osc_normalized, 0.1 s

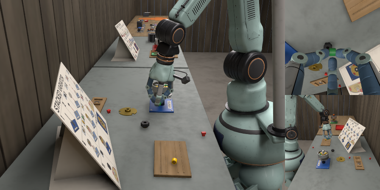R 296 115 135, 15 -8 -99, 86 49 9, 11, tips 0 -15 146, 12 8 146, -9 6 145. Base. Camera 306 1012 512, 5 -93 -37, -100 -5 0

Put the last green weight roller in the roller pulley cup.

[0.022, -0.162, 0.031, -0.014, -0.037, 0.003, 0.89, 0.000, 0.000, 0.000, 0.000, 0.000, 0.000, 0.000, 0.000, 0.000, 0.000, 0.000, 0.000]
